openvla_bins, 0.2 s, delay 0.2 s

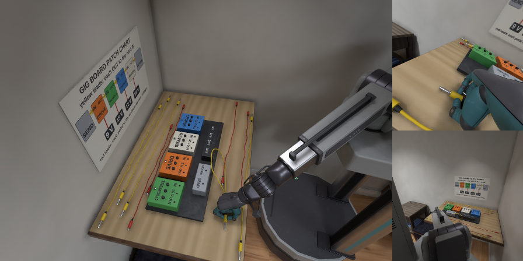R 116 353 901, -4 84 54, -98 -13 14, 0, tips 18 36 104, 20 58 103, 7 32 74, -8 28 67, -17 30 58. Base. Camera 902, -1 -69 -72

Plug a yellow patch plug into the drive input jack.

126 116 117 131 121 130 1 128 128 128 128 128 128 128 128 128 128 128 128 128 128 128 128 128 128
